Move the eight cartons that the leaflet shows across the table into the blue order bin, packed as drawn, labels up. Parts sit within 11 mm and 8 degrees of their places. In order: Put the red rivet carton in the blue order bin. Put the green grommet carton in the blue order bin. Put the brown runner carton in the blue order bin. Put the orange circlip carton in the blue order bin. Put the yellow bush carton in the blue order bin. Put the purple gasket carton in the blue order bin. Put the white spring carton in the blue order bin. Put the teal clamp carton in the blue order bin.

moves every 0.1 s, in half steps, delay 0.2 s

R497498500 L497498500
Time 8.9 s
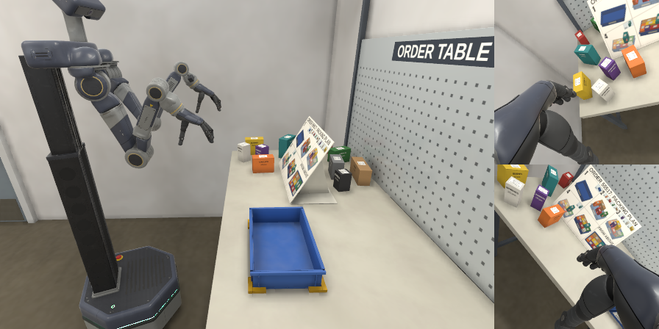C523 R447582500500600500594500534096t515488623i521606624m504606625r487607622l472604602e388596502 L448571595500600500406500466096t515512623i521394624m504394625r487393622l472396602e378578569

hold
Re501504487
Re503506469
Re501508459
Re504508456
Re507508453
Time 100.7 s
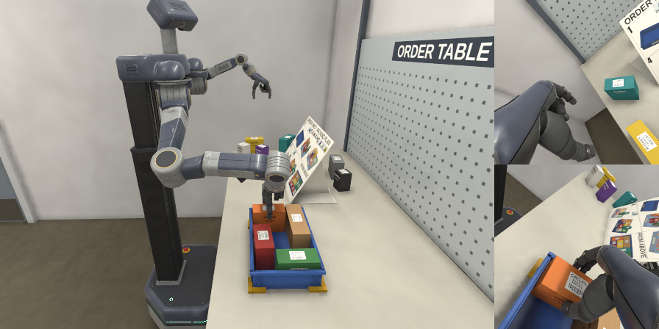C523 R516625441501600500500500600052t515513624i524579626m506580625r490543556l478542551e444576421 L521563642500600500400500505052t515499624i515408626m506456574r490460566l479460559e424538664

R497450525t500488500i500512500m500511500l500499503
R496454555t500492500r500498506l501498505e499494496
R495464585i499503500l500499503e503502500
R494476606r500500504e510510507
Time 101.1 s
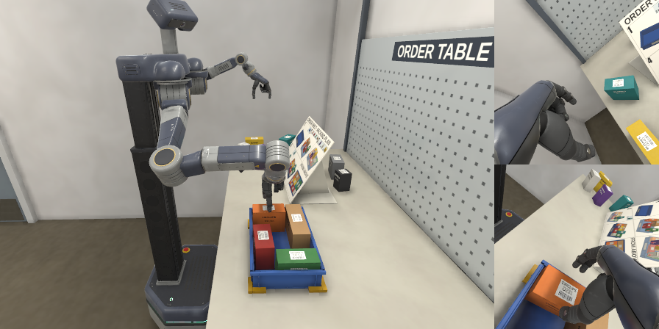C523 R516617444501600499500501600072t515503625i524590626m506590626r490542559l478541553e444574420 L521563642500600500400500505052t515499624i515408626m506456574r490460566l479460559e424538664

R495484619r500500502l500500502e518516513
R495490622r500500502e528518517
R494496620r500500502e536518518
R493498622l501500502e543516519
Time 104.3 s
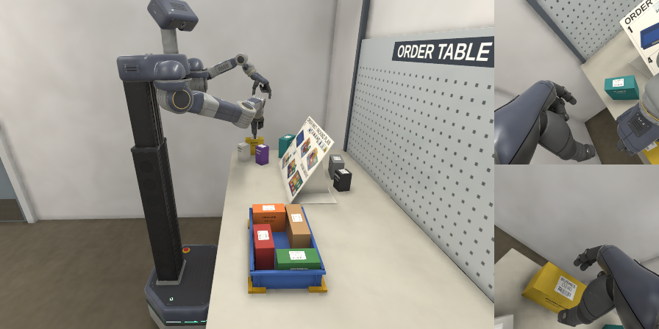C523 R509615627500600500499500600078t515500625i523593626m506593625r490540566l479539560e494563525 L521563642500600500400500505052t515499624i515408626m506456574r490460566l479460559e424537664

hold
R499498496
R499498493
hold
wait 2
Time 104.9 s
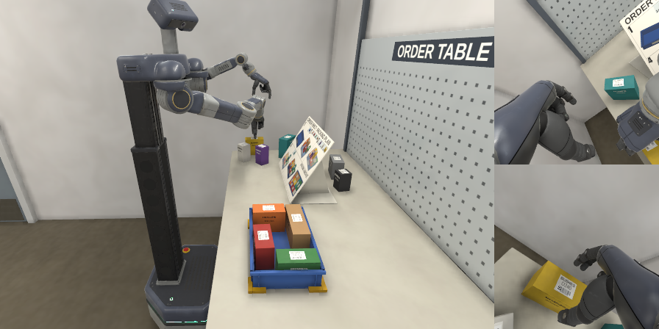C523 R510615626500600500500500600078t515500625i523593626m506593625r490540566l479539560e494563525 L521563642500600500400500505052t515499624i515408626m506456574r490460566l479460559e424538664

R493510499t500503500i500498500m500496500
R492520500500498500500t500511500i500490500m500488500
R493526499t500511500m500488500
R496524499t500511500i500490500m500488500
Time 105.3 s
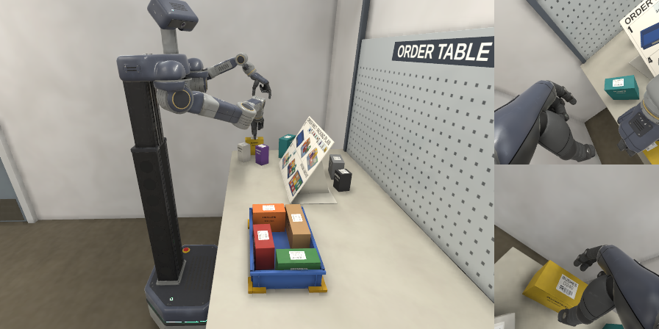C523 R509617626500600500499500600074t515502625i523592626m506590625r490540566l479539560e494563524 L521563642500600500400500505052t515499624i515408626m506456574r490460566l479460559e424538664

R497518497t500510500i500490500m500495500
R497510497t500504500i500494500m500499500
R497508497i500501499m500497499r500500499l500500499
Rt501511498i500498499m500492498r500500497l501500497
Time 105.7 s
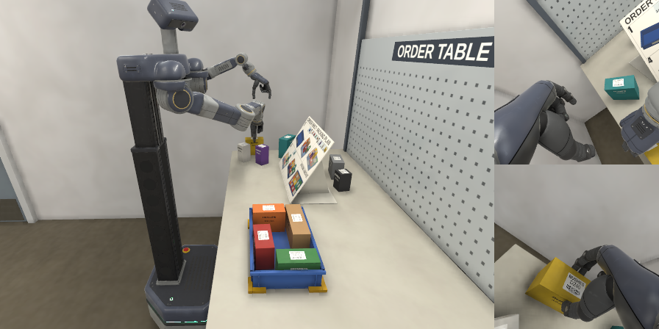C523 R509621627500600500499500600050t515514625i524579626m506579626r490540566l479539560e492566525 L521563642500600500400500505052t515499624i515408626m506456574r490460566l479460559e424538664

R497502497t502519497i499494499m500489497
R497498497r500500497l501501497
R497488497t502522496i499490499m499486497r500500497l501501497
R497476497r500500497
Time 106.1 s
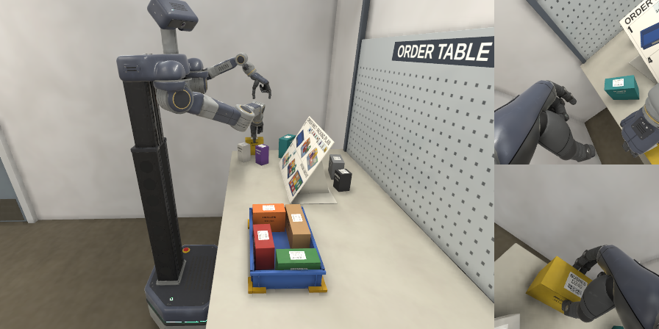C523 R509622627500600500499500600048t515515624i523579625m507578625r490540564l479539557e492566525 L521563642500600500400500505052t515499624i515408626m506456574r490460566l479460559e424538664

R499460499t501522496r500500497l500500498
R499450499500504500500r500500497l500500498e513472498
R497442497500506500500
R497442497500506500500t500522496r500501498l500501498
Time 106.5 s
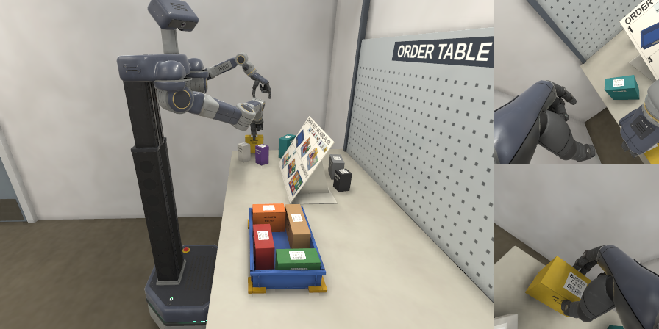C523 R509617627500600500499500600048t516515624i523578625m506577625r490540560l479540554e493565525 L521563642500600500400500505052t515499624i515408626m506456574r490460566l479460559e424538664

R497452497500506500500
R497464497
R497480497500502500500i500491499r499501499l500501499
hold
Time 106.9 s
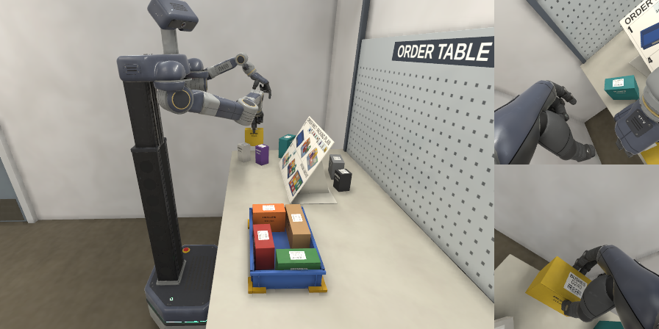C523 R509607627500600500504500600048t515515624i523578625m506577625r491540558l479541552e496559524 L521563642500600500400500505052t515499624i515408626m506456574r490460566l479460559e424538664

hold
R497478494r500502499
R498458487
R500442469501506499500
